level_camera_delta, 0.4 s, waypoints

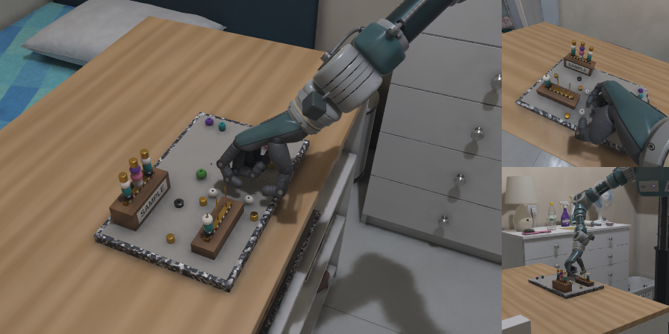R -4 538 523, -15 91 -39, -93 0 36, 18, tips 17 24 106, 17 70 107, 6 43 74, -10 40 66, -21 39 60. Base. Camera 571, -1 68 73, 100 1 0

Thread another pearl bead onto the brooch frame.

R495511496500500500493t500505500i500495500m500500500r500500499l500500500 B500500500
